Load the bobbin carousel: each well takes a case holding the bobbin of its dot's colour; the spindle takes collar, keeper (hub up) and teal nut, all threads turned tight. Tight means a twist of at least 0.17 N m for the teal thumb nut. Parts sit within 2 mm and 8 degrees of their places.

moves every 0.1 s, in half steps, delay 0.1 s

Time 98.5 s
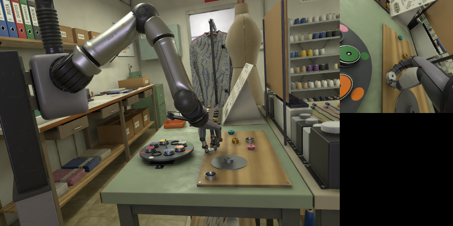C512 R526574444500600500578500562019t513524604i520555606m506556605r492534554e485465452

R494468480t501507499i499496499m499497499r500500498
R491464456r500500498
R486464426t501508498i499495498m500496498r500500498
R484466399t500509498i500494499m500495499r500500498
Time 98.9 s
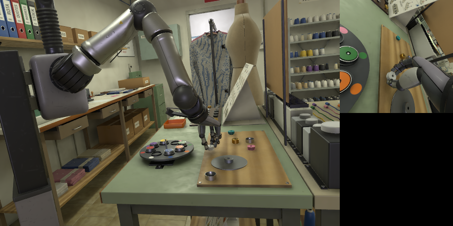C512 R526569439500600500578500563019t513524605i520555606m505555605r492534551e483462449

R480472375r500500498
R478478360r500500498
R476486361t501510497r500501498
R478494372t501511497i499494498m500495498e511526431
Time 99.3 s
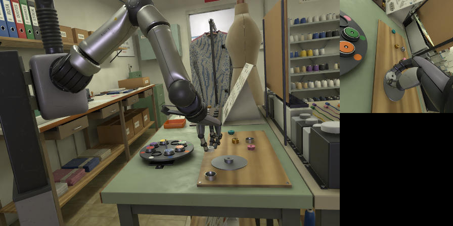C512 R523565419501600500578499562018t512524605i521554606m505555606r492534549e483462437

R480502394t501512497
R484508415r500501499
R489510441
R492510460
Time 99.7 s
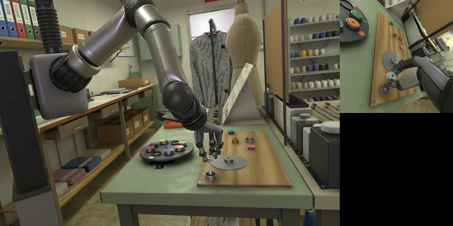C512 R520565402500600500578500563018t513524604i521554605m505555606r492536547e484466428

R496506479
hold
hold
hold
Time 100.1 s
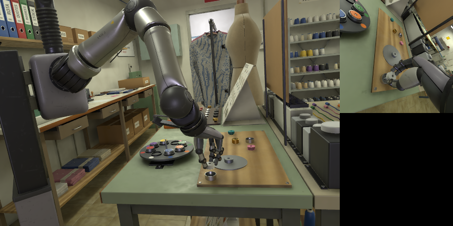C512 R519566398500600500578500563018t513524604i521554605m505555606r492536547e485467426

hold
R498508501t502514496i498493498m500494497
R498516501i498492498
R498522501
R498522501
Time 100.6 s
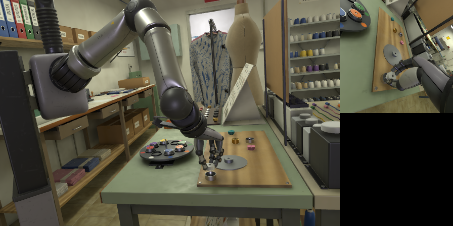C512 R519568398500600500578500562018t513524604i520554606m505554605r492536547e485468426

R499518503m500494498
R499514503t501511497i499494498m500496499
Rt500504499i500498499m500498499
Rt500499500i500501500m500501500
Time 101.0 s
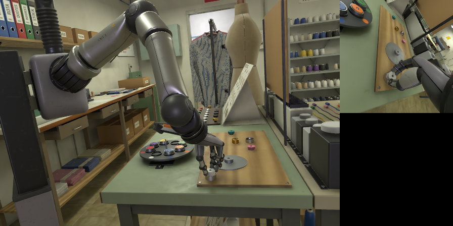C512 R519571398500600500578500563018t513524604i520554606m505555605r492536547e485470424

R498500501t500498500i500502500m500502500
Rt500497500i500503500m500504500
Rt500496500i500504500m500505500
Rt500495500i500506500m500507500r500499504
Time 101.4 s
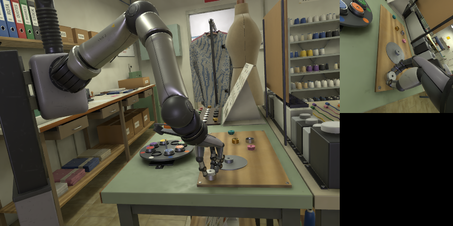C512 R519572398500600500578500562022t513521605i520557606m505556605r492536547e485470424

Rt500497500i500504500m500503500
Rr500499504
Rr500499504
Rt500497500i500503500m500502501r500499504
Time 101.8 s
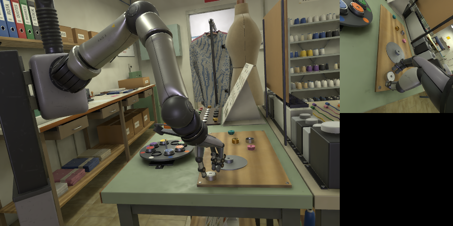C512 R519572398500600500578500562032t513517605i520562606m505562605r492535551e486470424

R499502503
R499508503i500502500m500502500r500500502
R499510503r500500501
R498510501t500505500i500495500m500495500
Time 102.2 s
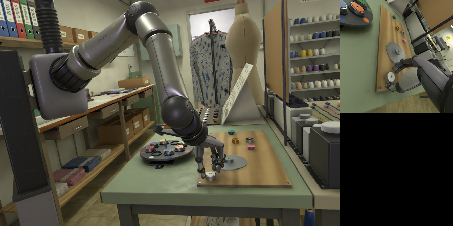C512 R519573398500600500578500562036t513515605i520564606m505564605r492534555e486471423

Rt500506500i500494500m500495500
Ri500494500m500495500
Rt500505500i500494500m500495500
Rt500502500i500495500m500495500
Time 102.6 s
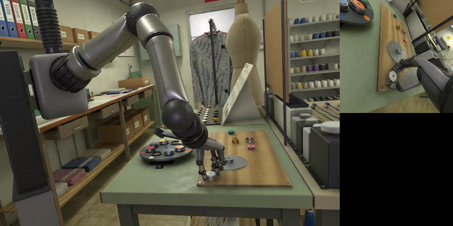C512 R519574398500600500578500562026t513520605i520558606m505559605r492534555e486472423

Rt500505499i499497499m500498499
Rt501511497i499496498m500497498r500500498
Rt501516496i499494498m500495498
R498496501t501514496m500494498r500500497
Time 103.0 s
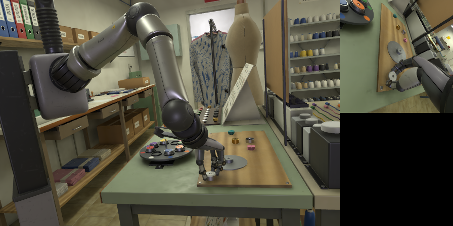C512 R519574398500600500578500562024t513521605i520557605m505557605r492534555e486472423

R498488501t501514496i499492498m500493497
R498476504r500500498
R486466516500494500500r500500498e496478524
R471460533500488500500
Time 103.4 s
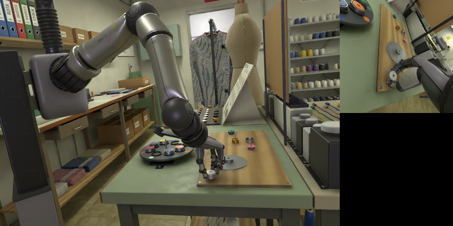C512 R519572398500600500578500563023t513522604i520557605m505557605r492534552e486471423

R451460557500482500500m500493498r500500498
R434462575500478500500
R417468593500474500500r500500498e476448555
R405472605500470500500e472448560
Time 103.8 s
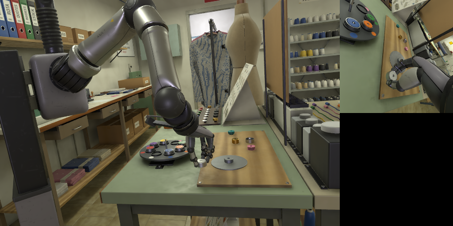C512 R513566405500600500572500569023t513522604i520557605m505557605r492534550e483464430

R399478614501470502500e470452561
R397482615501468502500r500501499e468456558
R403490609501468502500e473466550
R412498596501468502500e483482556
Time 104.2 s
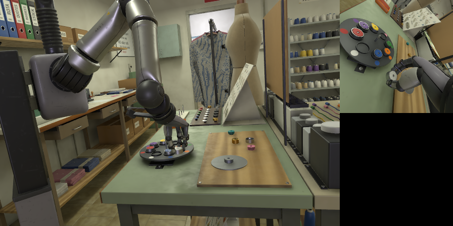C512 R497562423501600500560500580023t513522604i520557605m505557605r492534548e479455440

R430504577501472502500e514534612
R446510558500476500500r499501499e537608682
R462512545500478500500e535656701
R473514536500478500500e518658664
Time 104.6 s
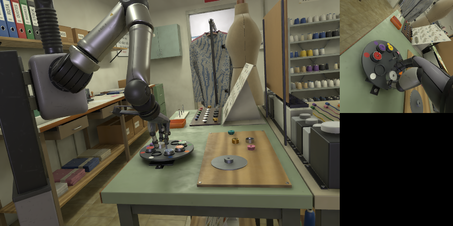C512 R484563437500600500545500589023t513522604i520557605m505557605r491536547e481465466

R482512523501482502500e503618602
Re499568548
R493504504502496499500
R497500502
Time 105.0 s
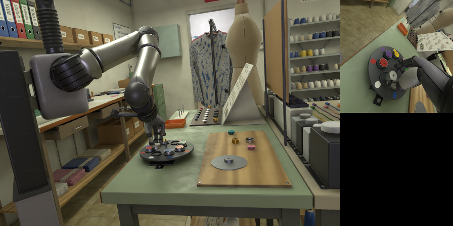C512 R482565441499600500537500593023t513522604i520557605m505557605r491536547e482480479

hold
hold
R497506502e502516506
R497514502e504530510
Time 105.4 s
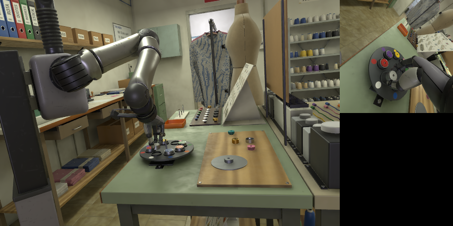C512 R482565441500600500537500593023t513522604i520557605m505557605r491536547e482481479

R497520502e505538511
R498522501e505538508
R498518501e504530510
R499514503t501510498i499494499m500495499e502522506
